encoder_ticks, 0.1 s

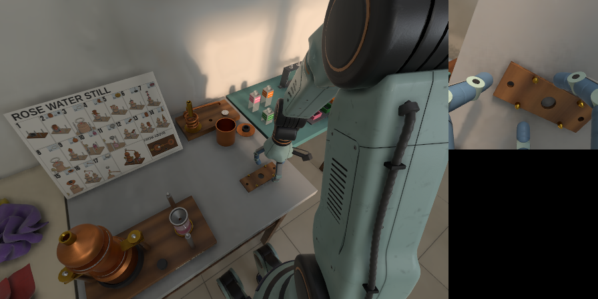R joints 30 12 129 11 30 -130, 293 -183 32, 0 0 -100, -1 100 0, 80, tips 0 -48 146, 41 24 146, -42 24 147. Torso joints 184. Base. Camera 42 170 627, 53 -33 -78, -52 -85 0
2393,2185,3512,2177,2394,566,80,0,-48,146,41,24,146,-42,24,147,184,0,0,2048

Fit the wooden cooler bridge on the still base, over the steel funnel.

2391,2208,3517,2186,2365,560,72,0,-43,146,37,22,146,-38,21,147,184,0,0,2048
